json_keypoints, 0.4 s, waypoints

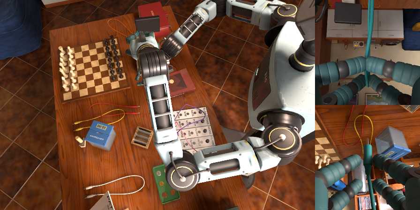R 564 -3 1016, 51 40 -76, -50 86 11, 13, tips 18 -15 131, 19 14 131, -19 14 131, -19 -14 131. L 550 -8 1282, 44 -74 -50, 86 51 0, 0, tips 19 4 110, 19 -7 110, -19 -7 129, -19 7 129. Base. Camera 334 486 1874, 14 -41 -90, -96 -27 -2
{"right": {"points": [503.1, -51.0, 1108.0, 572.5, -17.3, 1014.6, 556.0, 10.9, 1018.3], "thumb": [18.4, -15.1, 130.6], "index": [18.6, 14.1, 131.1], "middle": [-18.6, 14.4, 130.9], "ring": [-18.6, -14.1, 131.0]}, "left": {"points": [496.8, 80.7, 1343.0, 558.6, -3.0, 1282.4, 541.5, -13.3, 1282.4], "thumb": [18.6, 3.5, 110.1], "index": [18.6, -6.7, 109.9], "middle": [-18.6, -6.6, 129.2], "ring": [-18.6, 6.9, 129.3]}, "base": [0.0, 0.0, 0.000]}

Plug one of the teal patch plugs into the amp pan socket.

{"right": {"points": [503.1, -50.8, 1107.5, 569.9, -12.6, 1014.7, 558.7, 6.6, 1017.3], "thumb": [18.4, -11.6, 130.8], "index": [18.6, 9.4, 130.8], "middle": [-18.6, 7.0, 130.9], "ring": [-18.6, -6.4, 131.0]}, "left": {"points": [496.9, 80.8, 1343.0, 558.7, -2.9, 1282.5, 541.5, -13.2, 1282.5], "thumb": [18.6, -11.2, 97.0], "index": [18.6, 14.6, 87.3], "middle": [-18.6, -2.8, 127.7], "ring": [-18.6, 2.8, 127.6]}, "base": [0.2, 0.1, 0.000]}
